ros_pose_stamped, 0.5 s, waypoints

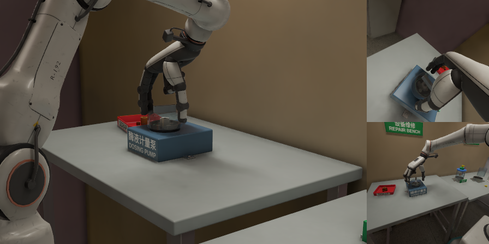R 629 237 108, -1 0 -100, 3 100 0, 111, tips 21 0 177, 34 132 178, 9 134 178, -14 60 85, -31 57 78. Camera -326 -796 408, 69 69 -23, 71 -70 0
pose: {position: {x: 0.6288, y: 0.2369, z: 0.1083}, orientation: {x: -0.016, y: -1.000, z: 0.002, w: 0.005}}
gripper: {position: 0.1114}
thumb: {thumb_x: 0.0207, thumb_y: 0.0002, thumb_z: 0.1768}
index: {index_x: 0.0339, index_y: 0.1320, index_z: 0.1780}
middle: {middle_x: 0.0087, middle_y: 0.1338, middle_z: 0.1779}
ring: {ring_x: -0.0140, ring_y: 0.0599, ring_z: 0.0854}
little: {little_x: -0.0309, little_y: 0.0573, little_z: 0.0781}

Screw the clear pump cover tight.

pose: {position: {x: 0.6132, y: 0.2816, z: 0.1282}, orientation: {x: -0.005, y: -1.000, z: 0.000, w: 0.004}}
gripper: {position: 0.1264}
thumb: {thumb_x: 0.0211, thumb_y: -0.0072, thumb_z: 0.1767}
index: {index_x: 0.0339, index_y: 0.1401, index_z: 0.1779}
middle: {middle_x: 0.0087, middle_y: 0.1412, middle_z: 0.1779}
ring: {ring_x: -0.0139, ring_y: 0.0575, ring_z: 0.0928}
little: {little_x: -0.0296, little_y: 0.0551, little_z: 0.0838}
